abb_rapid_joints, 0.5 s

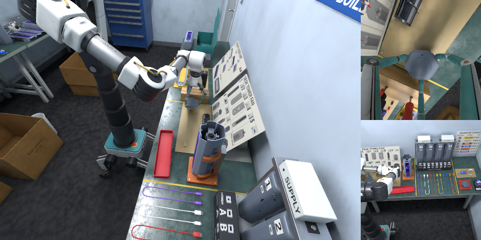R joints 56 14 -87 90 57 -85 -103, 509 59 66, 0 0 -100, -100 0 0, 84, tips 0 -46 199, 43 26 199, -43 26 199. Torso joints 481. Base. Camera 500 -735 754, -5 67 -74, 99 12 4
MoveAbsJ [56.2,13.7,-87.4,90.3,56.9,-85.0,-102.6], vmax, fine, tool0;
g_MoveTo 84.0;
Set_thumb [0.0,-45.9,198.6];
Set_index [42.6,25.6,199.4];
Set_middle [-42.5,25.5,199.4];
Set_torso [480.7];
Set_base [0.0,0.0,0.0];

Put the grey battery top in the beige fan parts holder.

MoveAbsJ [54.2,12.1,-88.9,85.9,54.9,-81.5,-103.7], vmax, fine, tool0;
g_MoveTo 68.7;
Set_thumb [0.0,-27.1,196.5];
Set_index [11.9,11.1,193.4];
Set_middle [-12.4,10.5,193.4];
